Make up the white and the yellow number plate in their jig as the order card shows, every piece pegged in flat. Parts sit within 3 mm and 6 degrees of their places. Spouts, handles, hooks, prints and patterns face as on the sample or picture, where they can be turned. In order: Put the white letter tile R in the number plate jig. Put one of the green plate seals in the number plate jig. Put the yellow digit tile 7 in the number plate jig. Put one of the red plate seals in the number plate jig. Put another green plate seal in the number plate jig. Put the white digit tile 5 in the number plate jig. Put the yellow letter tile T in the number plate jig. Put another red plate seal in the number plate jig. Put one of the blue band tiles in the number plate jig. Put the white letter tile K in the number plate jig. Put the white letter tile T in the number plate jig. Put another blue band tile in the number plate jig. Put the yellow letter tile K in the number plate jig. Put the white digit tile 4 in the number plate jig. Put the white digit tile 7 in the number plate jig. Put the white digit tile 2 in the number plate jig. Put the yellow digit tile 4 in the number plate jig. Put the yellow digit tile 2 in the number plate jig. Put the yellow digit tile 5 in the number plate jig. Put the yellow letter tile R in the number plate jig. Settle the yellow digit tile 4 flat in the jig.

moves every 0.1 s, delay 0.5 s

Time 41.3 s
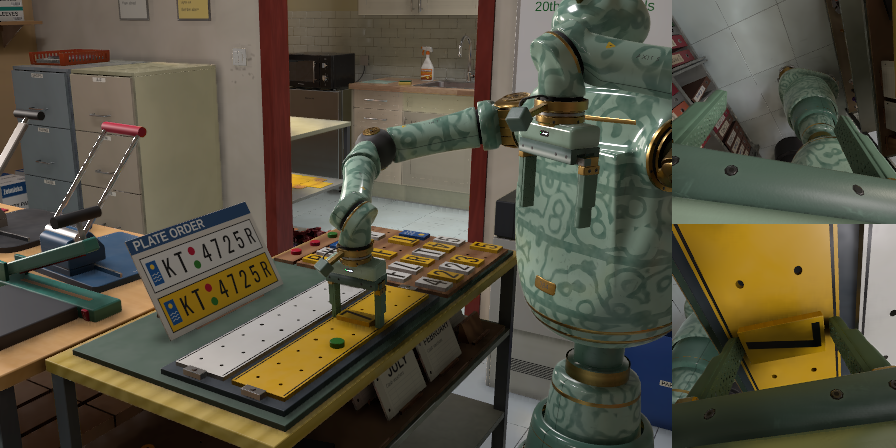C515 R513643592504600508415499553088e524569656 L580564504500600500460500591110e642522469

R500491502494500502500
R500491501495500502500
R501494500497500501500
hold
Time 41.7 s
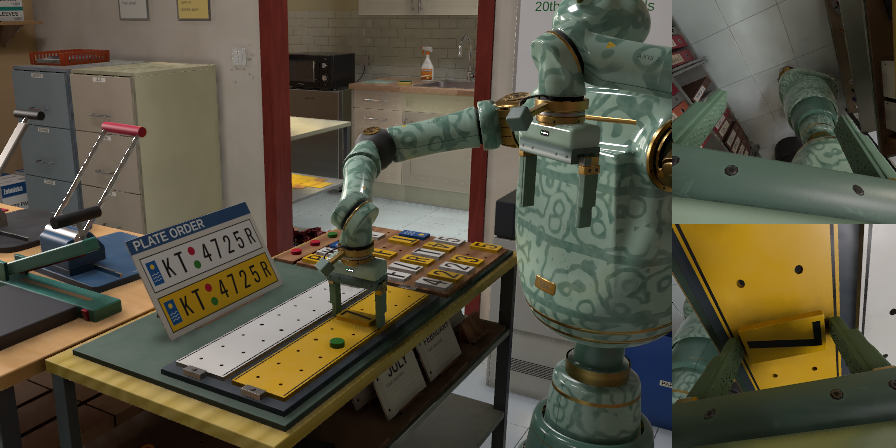C515 R513643592503600508415498553088e524568656 L580564504500600500460500591110e642522469

hold
R500500500500500500460
R500500500500500500460
R501500500500500500460
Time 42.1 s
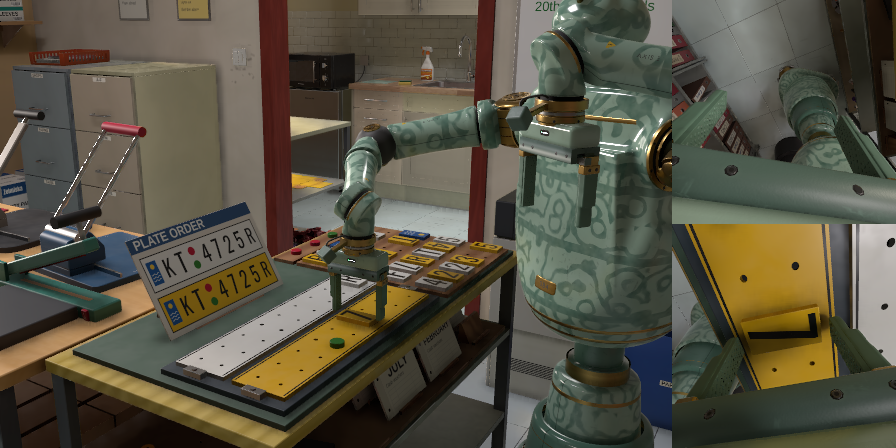C515 R513639592500600501415500553088e525568661 L580564504500600500460500591110e641522469

R501500501500500500488
hold
R500501500
R500503500
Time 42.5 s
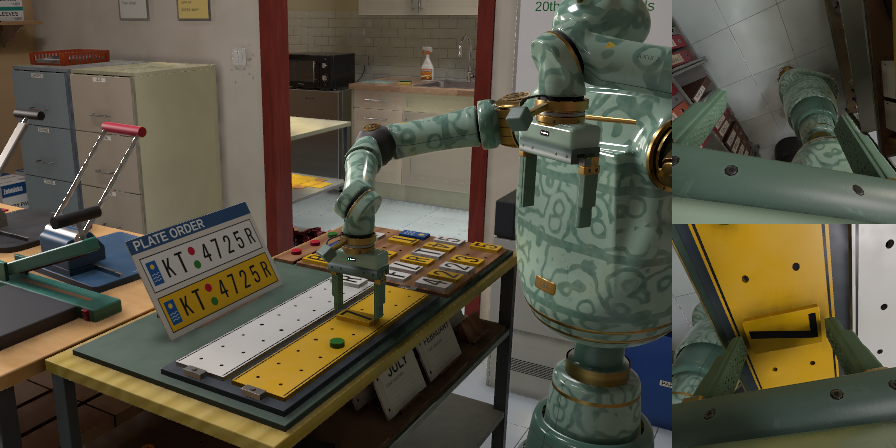C515 R513639592500600500415500553065e525568662 L580564504500600500460500591110e641522469

R500504500
R500503500
hold
R500502500
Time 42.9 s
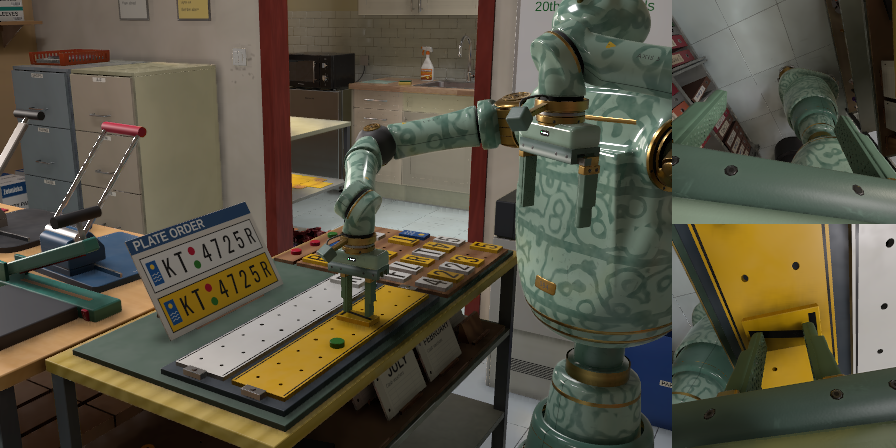C515 R513639592500600500415500553038e525568662 L580564504500600500460500591110e641522469

hold
hold
R500504500
R500506500
R501508500
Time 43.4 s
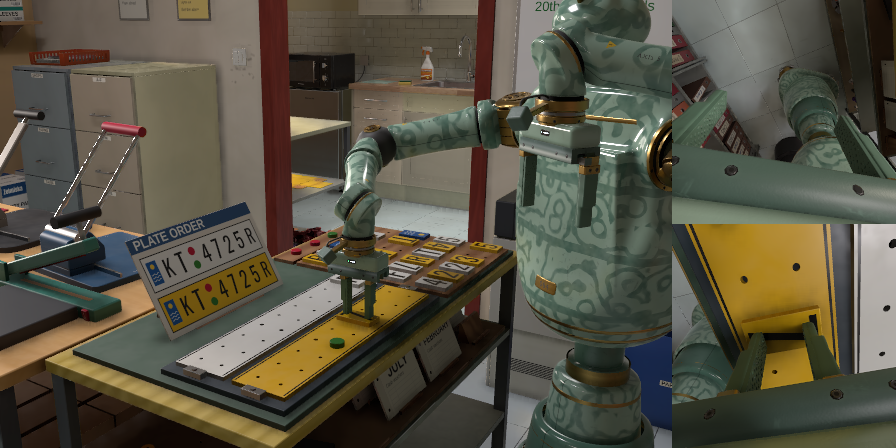C515 R513640592500600500415500553038e525568661 L580564504500600500460500591110e641522469

R501510500
R500512500
R500514500
hold
R500515501
hold
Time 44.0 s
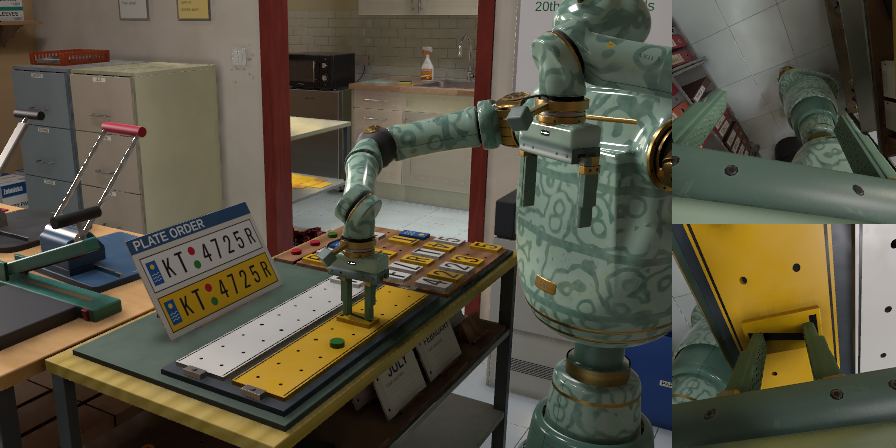C515 R513641592500600500415499553038e525569661 L580564504500600500460500591110e641522469

R501516501
hold
hold
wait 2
R500500500
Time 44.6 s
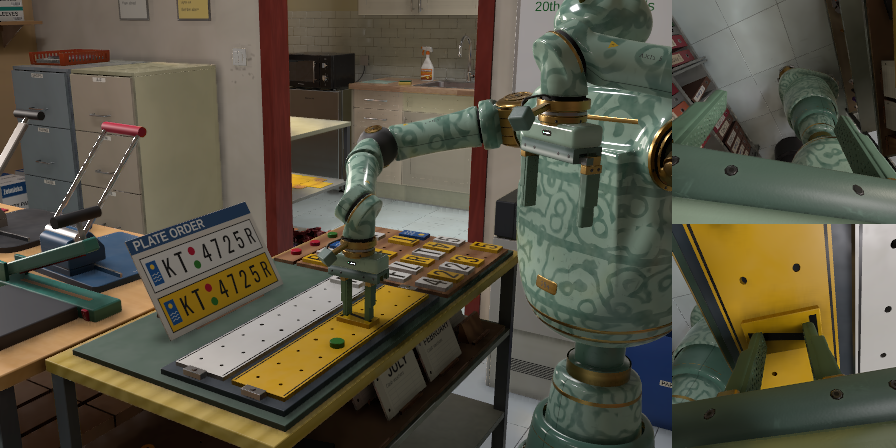C515 R513641592499600500415499553038e525569661 L580564504500600500460500591110e641522469

R500499500
R500497500
R502494501499500500500
R501490501
R500488500
R500487500
R501487500
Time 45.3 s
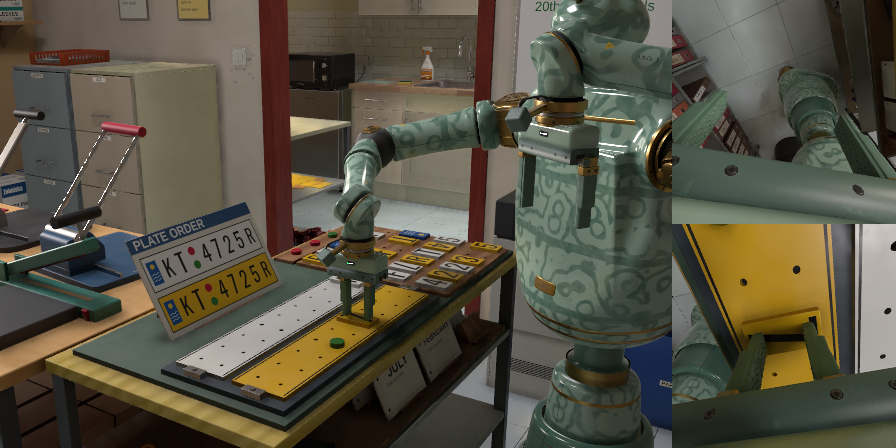C515 R513641592500600501415500553038e525568661 L579564504500600500460500591110e642522469

R501490500
R500493500
hold
hold
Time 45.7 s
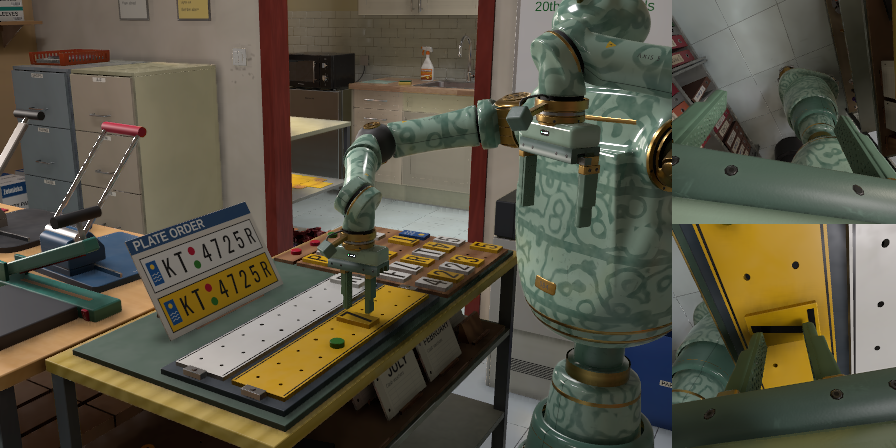C515 R513637592500600500415500553038e525567662 L580564504500600500460500591110e642522469

hold
hold
hold
B503502500
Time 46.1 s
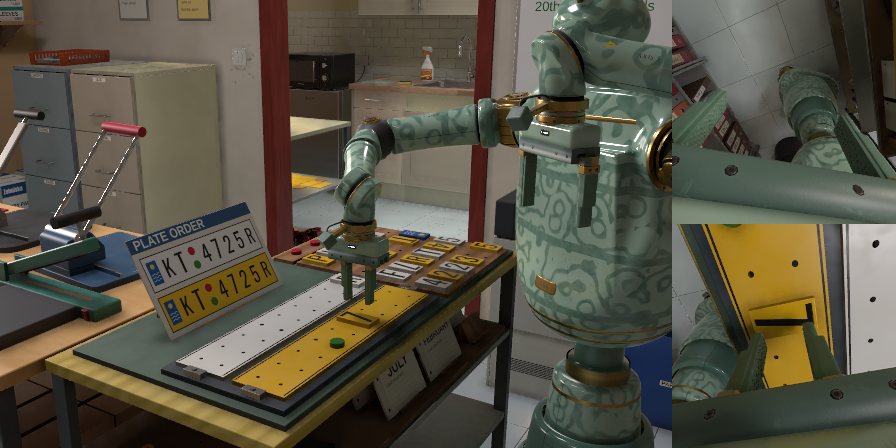C515 R513633592500600500415500553038e524564663 L580564504500600500460500591110e642522469

B508504500
R500500499 B513507500
B517509500
B521511500
B523513500
B523513500
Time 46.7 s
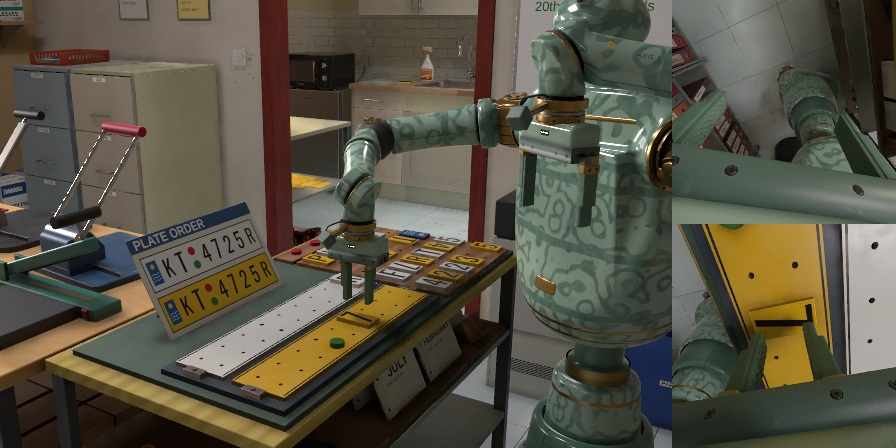C515 R513633592500600499415500553038e524564662 L580564503500600500460500591110e641522468

B523512500
B521511500
B517510500
B513507500
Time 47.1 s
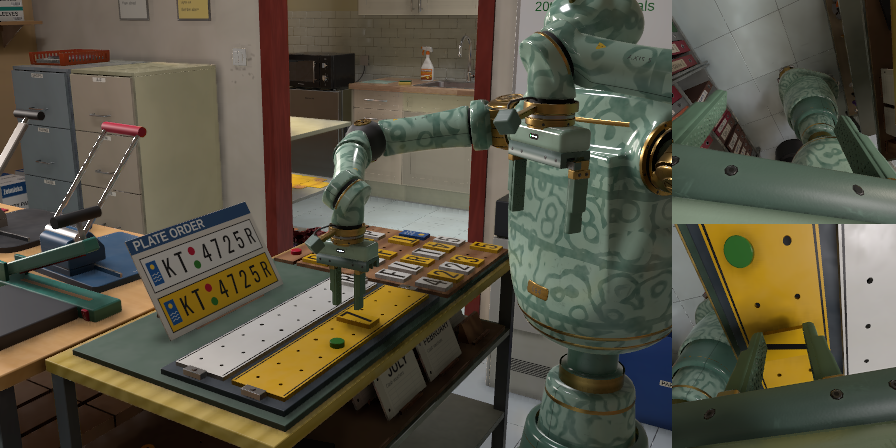C515 R507633584500600500415500553038e519564656 L574564496500600500460500591110e636522462

B508504500
hold
hold
hold
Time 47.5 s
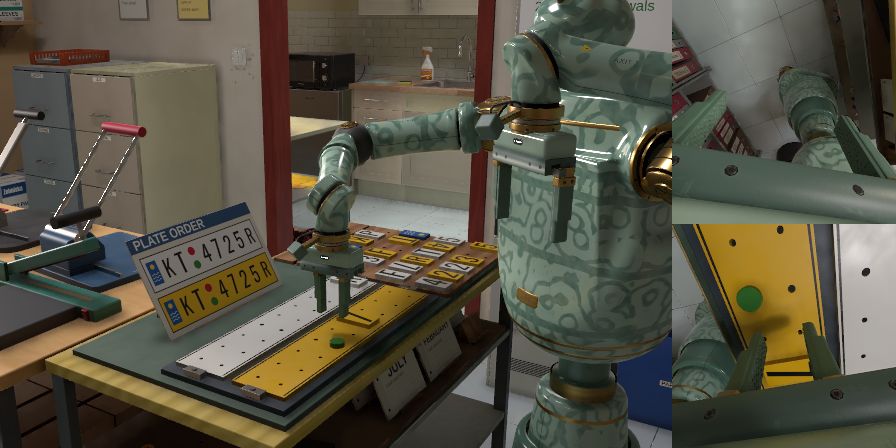C515 R501633576500600500415500553038e512564647 L567564488500600500460500591110e629522453

hold
hold
hold
hold
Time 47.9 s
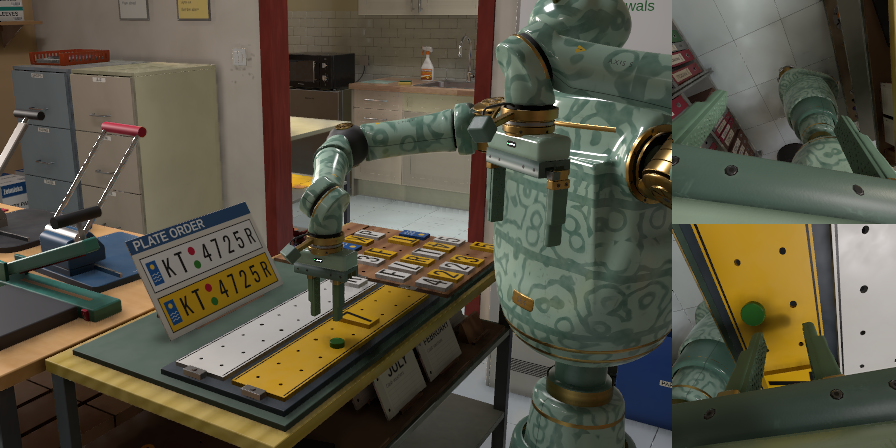C515 R498633573500600500415500553038e509564643 L565564485500600500460500591110e626522450

R501499504500500500506
R503500509
R506500522
R509500536
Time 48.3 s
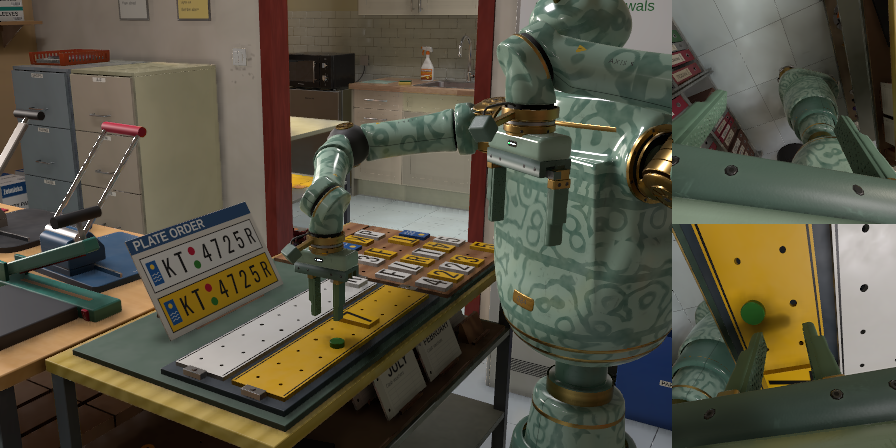C515 R498633573500600500415500553038e509564643 L565564485500600500460500591110e627522450

R511501549
R512501558
R510501563
R508501564
